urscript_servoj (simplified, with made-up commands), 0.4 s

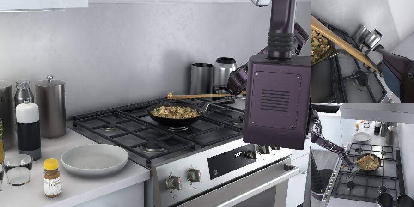R joints 30 112 -73 110 22 -52 128, 283 -628 107, 16 -27 -95, 25 -92 30, 0, tips 55 81 67, 19 39 58, 4 39 55, -10 37 51, -24 40 48. Torso joints 778. Camera -8 1107 580, 32 -91 -26, -94 -34 2
servoj([0.5161, 1.9575, -1.2801, 1.9207, 0.3866, -0.9019, 2.2330])
rq_move(255)
set_thumb([0.055, 0.081, 0.067])
set_index([0.019, 0.039, 0.058])
set_middle([0.004, 0.039, 0.055])
set_ring([-0.010, 0.037, 0.051])
set_little([-0.024, 0.040, 0.048])
set_torso([0.778])

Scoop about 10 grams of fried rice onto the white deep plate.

servoj([0.4683, 2.0181, -1.2372, 1.9489, 0.4647, -0.9312, 2.1139])
set_thumb([0.054, 0.081, 0.067])
set_index([0.019, 0.040, 0.056])
set_middle([0.004, 0.040, 0.053])
set_ring([-0.010, 0.038, 0.050])
set_little([-0.025, 0.040, 0.048])
